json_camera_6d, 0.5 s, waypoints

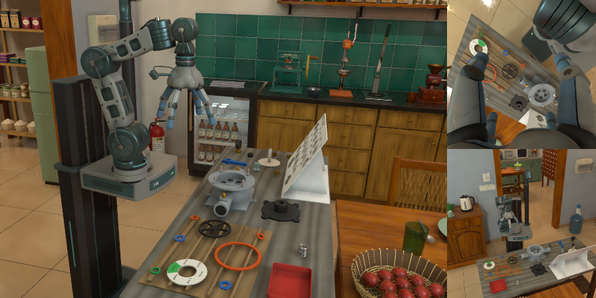R -119 -101 1206, -3 94 34, 40 -30 87, 160, tips 0 -93 158, 93 0 158, 0 93 158, -93 0 158. Base. Camera 705, 3 -94 -34
{"arm": {"position": [-0.119, -0.101, 1.206], "rotation": [-0.916, -0.163, 0.366, 0.400, -0.297, 0.867], "gripper": 0.160, "thumb": [0.000, -0.093, 0.158], "index": [0.093, 0.000, 0.158], "middle": [0.000, 0.093, 0.158], "ring": [-0.093, 0.000, 0.158]}, "base": [0.000, 0.000, 0.000]}

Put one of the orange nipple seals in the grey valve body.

{"arm": {"position": [-0.121, -0.101, 1.206], "rotation": [-0.916, -0.162, 0.367, 0.400, -0.298, 0.867], "gripper": 0.160, "thumb": [0.000, -0.093, 0.158], "index": [0.093, 0.000, 0.158], "middle": [0.000, 0.093, 0.158], "ring": [-0.093, 0.000, 0.158]}, "base": [0.004, 0.000, 0.081]}
